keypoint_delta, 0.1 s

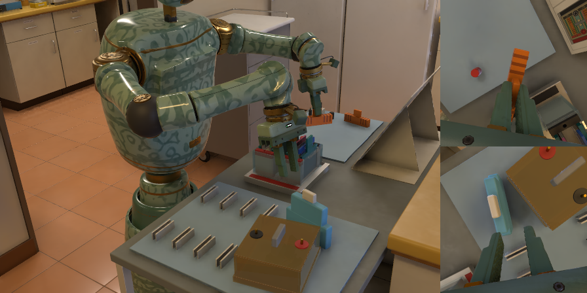R 135 535 982, 15 97 -19, -78 -1 -63, 27. L 283 568 1423, 17 99 3, 19 -1 -98, 7. Base. Camera 725, -2 43 90, 100 5 0

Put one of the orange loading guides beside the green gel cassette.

R500500500 L465470466496501515491501500 B500500500
